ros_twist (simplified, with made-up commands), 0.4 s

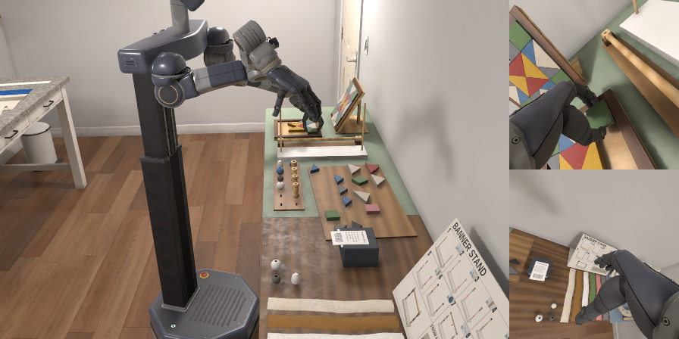R 544 -403 538, 3 0 -100, 100 -9 3, 96, tips 15 -12 123, 21 106 124, 4 106 125, -13 107 122, -28 104 102. L 379 680 40, 0 0 -100, -96 -27 0, 45, tips 15 -16 124, 24 -76 126, 7 -76 125, -10 -42 56, -22 -41 52. Base. Camera 823 -1611 1009, -28 84 -46, 95 30 -4

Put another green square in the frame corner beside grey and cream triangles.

right_twist: {linear: {x: 0.000, y: 0.000, z: 0.000}, angular: {x: 0.00, y: 0.00, z: 0.00}}
right_gripper: {position: 0.096}
right_thumb: {thumb_x: 0.000, thumb_y: 0.000, thumb_z: 0.000}
right_index: {index_x: 0.000, index_y: 0.000, index_z: 0.000}
right_middle: {middle_x: 0.000, middle_y: 0.000, middle_z: 0.000}
right_ring: {ring_x: 0.000, ring_y: 0.000, ring_z: 0.000}
right_little: {little_x: 0.000, little_y: 0.000, little_z: 0.000}
left_twist: {linear: {x: -0.001, y: 0.000, z: -0.007}, angular: {x: 0.00, y: 0.00, z: 0.00}}
left_gripper: {position: 0.030}
left_thumb: {thumb_x: 0.000, thumb_y: 0.000, thumb_z: 0.000}
left_index: {index_x: 0.000, index_y: 0.000, index_z: 0.000}
left_middle: {middle_x: 0.000, middle_y: 0.000, middle_z: 0.000}
left_ring: {ring_x: 0.000, ring_y: 0.000, ring_z: 0.000}
left_little: {little_x: 0.000, little_y: 0.000, little_z: 0.000}
cmd_vel: {linear: {x: 0.000, y: 0.000}, angular: {z: 0.000}}
